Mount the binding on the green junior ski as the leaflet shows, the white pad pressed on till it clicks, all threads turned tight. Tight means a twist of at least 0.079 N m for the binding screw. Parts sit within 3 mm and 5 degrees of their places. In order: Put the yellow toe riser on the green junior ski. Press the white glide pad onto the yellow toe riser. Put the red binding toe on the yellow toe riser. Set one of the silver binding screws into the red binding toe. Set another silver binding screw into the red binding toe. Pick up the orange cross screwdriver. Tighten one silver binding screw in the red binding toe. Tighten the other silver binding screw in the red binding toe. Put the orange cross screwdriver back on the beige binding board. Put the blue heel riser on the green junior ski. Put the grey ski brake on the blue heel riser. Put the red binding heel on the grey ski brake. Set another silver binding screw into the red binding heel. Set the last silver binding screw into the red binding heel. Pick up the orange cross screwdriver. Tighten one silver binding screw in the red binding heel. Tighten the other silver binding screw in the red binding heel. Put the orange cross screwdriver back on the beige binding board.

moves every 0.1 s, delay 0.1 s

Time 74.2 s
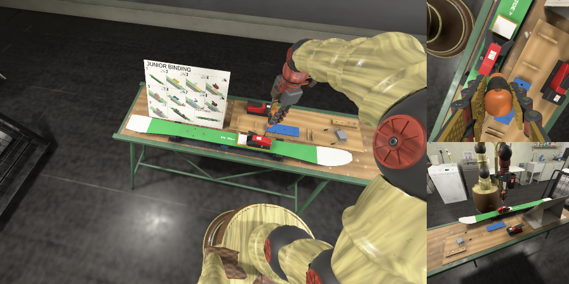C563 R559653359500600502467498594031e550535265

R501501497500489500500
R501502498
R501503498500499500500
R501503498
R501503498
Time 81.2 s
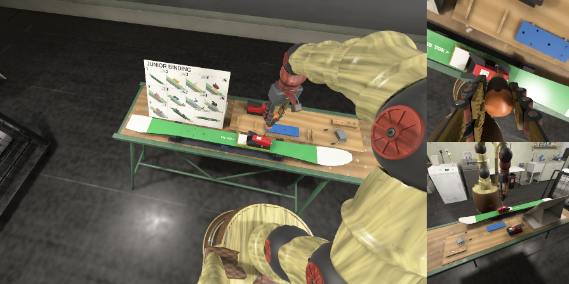C563 R559655359502600500599498515031e550534268

R502501498500560499500
R502501498500559499500
R502501497500559499500
R502501497500560499500
R502501497500560499500
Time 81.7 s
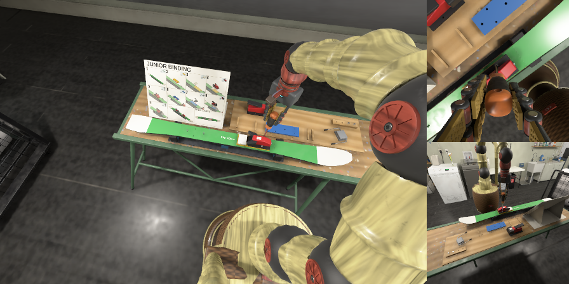C563 R559656358500600498559498420031e551535269

R501501497500560499500
R501501497500559499500
R501501497500559499500
R501501497500560499500
R501501498500560499500
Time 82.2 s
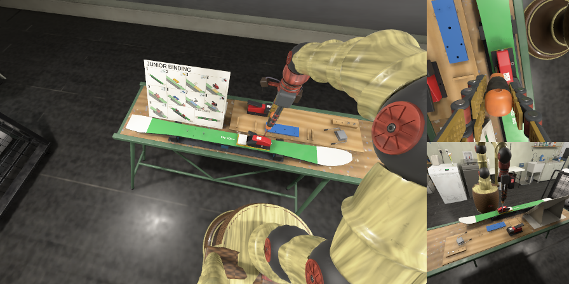C563 R559656358498600499467498406031e551534268

R500501498499560499500
R500501498499556499500
R501501498500535499500
R501501498500513500500
hold
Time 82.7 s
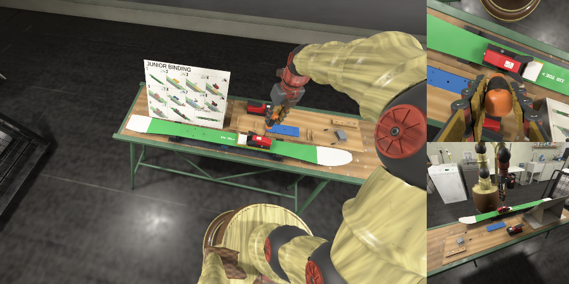C563 R559656358498600501402498483031e551534267

hold
R501499498
R501497498500497499500
R501496498500477500500
R501496498500454500500
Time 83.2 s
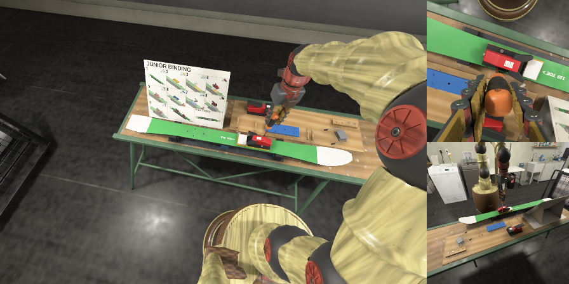C563 R559656358498600501401498483031e551534267

R501498499500443500500
R501498500500442500500
R501498499500442500500
R501498499500442500500
R501499499500441500500
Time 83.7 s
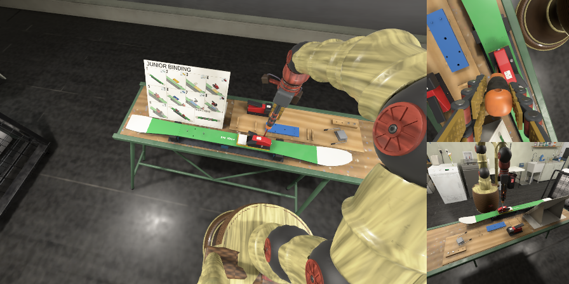C563 R559655358499600499459498409031e551534268

R502499499500441501500
R501499499500442501500
R501498499500442500500
R501498499500441500500
R501498499500441500500
